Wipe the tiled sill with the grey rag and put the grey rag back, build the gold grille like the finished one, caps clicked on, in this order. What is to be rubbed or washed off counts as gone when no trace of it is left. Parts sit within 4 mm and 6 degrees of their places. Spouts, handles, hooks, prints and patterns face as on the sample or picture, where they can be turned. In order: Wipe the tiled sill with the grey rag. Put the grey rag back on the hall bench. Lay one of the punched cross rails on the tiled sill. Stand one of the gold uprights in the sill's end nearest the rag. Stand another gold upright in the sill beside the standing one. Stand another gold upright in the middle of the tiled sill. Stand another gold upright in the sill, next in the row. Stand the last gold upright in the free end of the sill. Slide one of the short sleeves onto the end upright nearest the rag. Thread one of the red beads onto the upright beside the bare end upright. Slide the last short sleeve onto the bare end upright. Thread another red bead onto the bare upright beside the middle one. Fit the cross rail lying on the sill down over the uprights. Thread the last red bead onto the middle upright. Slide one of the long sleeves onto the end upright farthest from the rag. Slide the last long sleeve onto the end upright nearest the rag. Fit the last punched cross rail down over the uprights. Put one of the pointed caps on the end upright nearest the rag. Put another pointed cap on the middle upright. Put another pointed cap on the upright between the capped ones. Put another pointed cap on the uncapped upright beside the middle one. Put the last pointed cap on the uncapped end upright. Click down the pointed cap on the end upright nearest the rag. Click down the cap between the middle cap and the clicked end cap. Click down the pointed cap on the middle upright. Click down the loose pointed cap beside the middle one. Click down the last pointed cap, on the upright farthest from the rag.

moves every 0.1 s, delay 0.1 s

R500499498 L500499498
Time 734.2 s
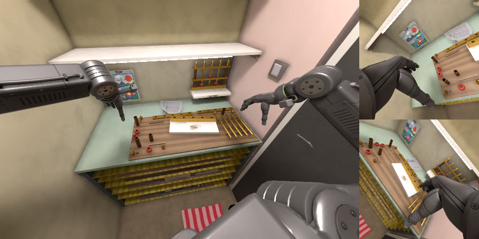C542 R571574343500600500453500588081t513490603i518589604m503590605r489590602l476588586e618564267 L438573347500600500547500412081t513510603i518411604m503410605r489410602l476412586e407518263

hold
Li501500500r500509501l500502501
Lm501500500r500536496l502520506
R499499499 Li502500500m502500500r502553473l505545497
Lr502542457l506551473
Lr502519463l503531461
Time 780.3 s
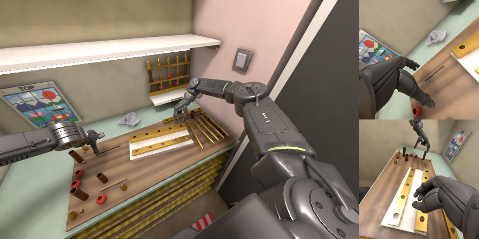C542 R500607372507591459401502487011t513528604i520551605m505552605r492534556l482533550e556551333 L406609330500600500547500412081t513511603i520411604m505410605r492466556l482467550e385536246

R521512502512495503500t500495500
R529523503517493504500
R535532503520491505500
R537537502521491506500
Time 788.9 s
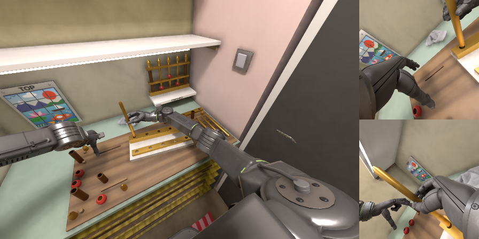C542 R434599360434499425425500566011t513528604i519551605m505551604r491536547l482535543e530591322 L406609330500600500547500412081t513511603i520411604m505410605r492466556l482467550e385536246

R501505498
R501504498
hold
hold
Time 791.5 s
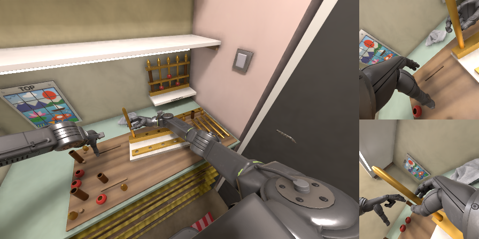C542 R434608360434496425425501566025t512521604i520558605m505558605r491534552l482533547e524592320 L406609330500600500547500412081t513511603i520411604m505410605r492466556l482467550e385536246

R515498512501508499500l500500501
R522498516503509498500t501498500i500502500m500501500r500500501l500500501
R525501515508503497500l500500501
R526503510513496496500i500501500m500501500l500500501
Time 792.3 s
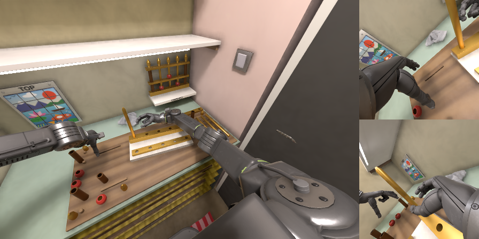C542 R446610366434513426425494565028t513519604i520560605m505559605r492534556l482533549e531591323 L406609330500600500547500412081t513511603i520411604m505410605r492466556l482467550e385536246

R531502495519485493500
R531501494519485492500
R532501494519485492500
R532501494519484492500
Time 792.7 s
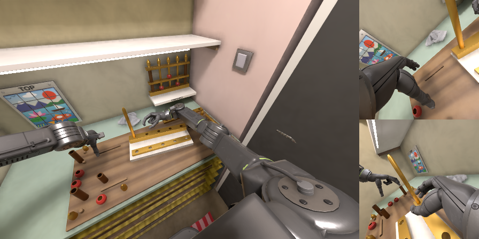C542 R456612366449534421414488550028t513519604i520560605m505559605r492534556l482533550e534586326 L406609330500600500547500412081t513511603i520411604m505410605r492466556l482467550e385536246

R533501495519484493500e514481510
R533501495519484493500e517476512
R534501496519485493500e521472513
R535502497519485492500e521472510
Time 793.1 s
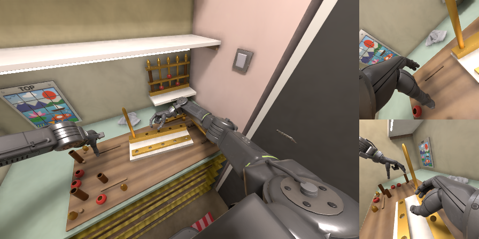C542 R466613365466554423406487532028t513519604i520560605m505559605r492534556l482533550e540581329 L406609330500600500547500412081t513511603i520411604m505410605r492466556l482467550e385536246

R536502497518485492500e519474508
R536502498518485492500e517477507
R536503499518485492500e517478505
R536503500518484493500e516479503
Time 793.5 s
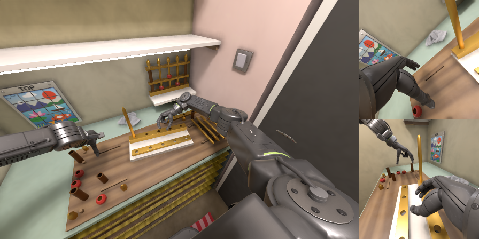C542 R478615364483571432401490514028t513519604i520560605m505559605r492534556l482533550e547573331 L406609330500600500547500412081t513511603i520411604m505410605r492466556l482467550e385536246

R537503501519484493500
R538503502519484493500
R538503503519485492500
R539504504518485492500e518481500
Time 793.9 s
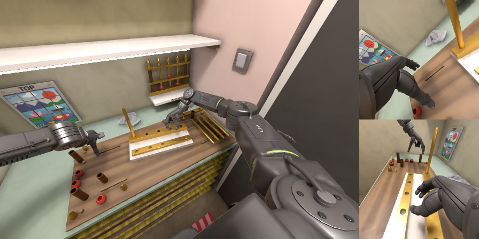C542 R490617366499585447400496495028t513519604i520560605m505559605r492534556l482533550e554566332 L406609330500600500547500412081t513511603i520411604m505410605r492466556l482467550e385536246

R539505505518485492500e518481499
R540506506519485492500e518479499
R540507508519485492500e518481497
R541508510519484492500
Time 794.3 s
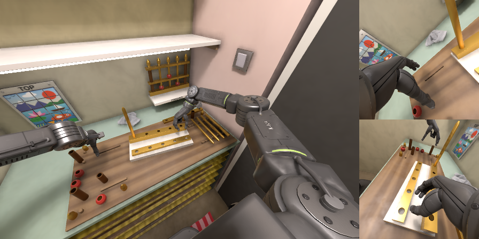C542 R503619368514593467402507479028t513519604i520560605m505559605r492534556l482533550e561560332 L406609330500600500547500412081t513511603i520411604m505410605r492466556l482467550e385536246

R541510512518484492500
R541511513518484492500
R540513515518485493500
R538515515518486493500
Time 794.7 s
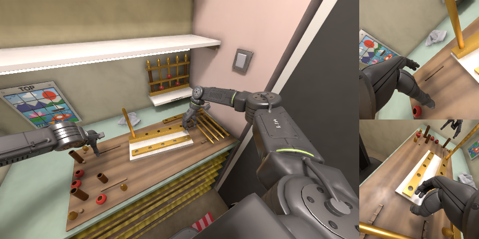C542 R515622372525596487407519467028t513519604i520560605m505559605r492534556l482533550e568557330 L406609330500600500547500412081t513511603i520411604m505410605r492466556l482467550e385536246

R532517513516487494500
R526517511513489494500
R518515507510492496500
R511511504507495497500
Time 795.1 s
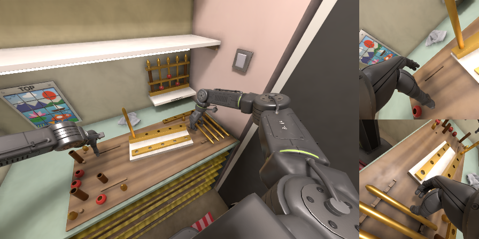C542 R527628379532594511416534458028t513519604i520560605m505559605r492534556l482533550e573557329 L406609330500600500547500412081t513511603i520411604m505410605r492466556l482467550e385536246

R506506502504497498500
R503503500
hold
hold
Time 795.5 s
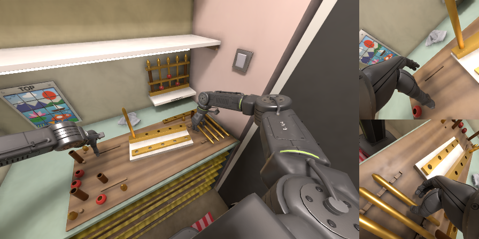C542 R530631381534592518419538456028t513519604i520560605m505559605r492534556l482533550e574558328 L406609330500600500547500412081t513511603i520411604m505410605r492466556l482467550e385536246

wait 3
R499499499
R498499499
hold
hold
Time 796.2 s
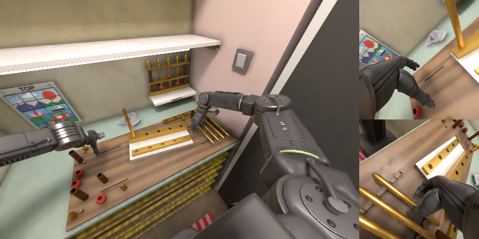C542 R530631381534592518419539456028t513519604i520560605m505559605r492534556l482533550e574558328 L406609330500600500547500412081t513511603i520411604m505410605r492466556l482467550e385536246

hold
R501502499
R503506500501500500500
R505512501e495502502
R506515502e494504502
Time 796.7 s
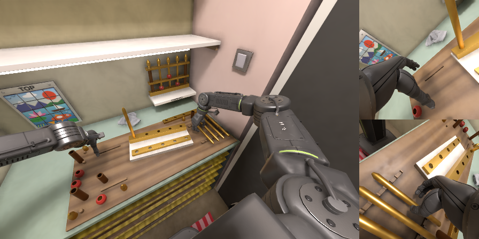C542 R531632381534592518419539456028t513519604i520560605m505559605r492534556l482533550e573559328 L406609330500600500547500412081t513511603i520411604m505410605r492466556l482467550e385536246

R505514502
R504511501
hold
hold
